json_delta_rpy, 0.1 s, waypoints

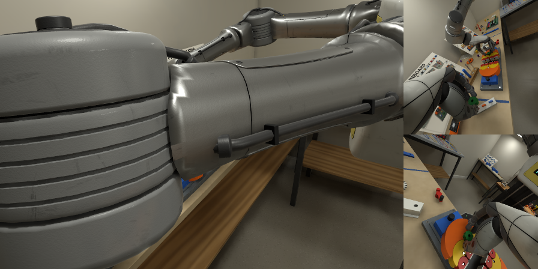R 545 -56 82, 0 1 -100, -92 -40 0, 25, tips 15 30 134, 26 72 135, 6 72 135, -11 44 71. L 519 271 183, 0 0 -100, -58 81 0, 16, tips 16 -33 133, 26 -65 135, 6 -66 135, -11 -47 60. Base. Camera 98 682 533, 47 -76 -45, -85 -53 0

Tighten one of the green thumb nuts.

{"right": {"position": {"x": -1.7, "y": -1.1, "z": -2.0}, "rotation": {"roll": -0.6, "pitch": -0.1, "yaw": -2.6}, "grip": 0.17, "thumb": {"thumb_x": 0.3, "thumb_y": 0.6, "thumb_z": 0.1}, "index": {"index_x": 0.0, "index_y": -7.7, "index_z": 0.1}, "middle": {"middle_x": 0.0, "middle_y": -6.2, "middle_z": 0.0}, "ring": {"ring_x": 0.0, "ring_y": 0.0, "ring_z": -0.2}}, "left": {"position": {"x": 0.3, "y": -1.0, "z": 0.1}, "rotation": {"roll": -0.1, "pitch": 0.1, "yaw": -0.7}, "grip": 0.01, "thumb": {"thumb_x": -6.0, "thumb_y": -16.1, "thumb_z": -4.7}, "index": {"index_x": -1.1, "index_y": 6.9, "index_z": -2.1}, "middle": {"middle_x": -0.3, "middle_y": 7.5, "middle_z": -2.8}, "ring": {"ring_x": -0.7, "ring_y": 0.6, "ring_z": -0.2}}, "base": {"forward": -0.1, "left": 0.7, "turn_left": 0.0}}
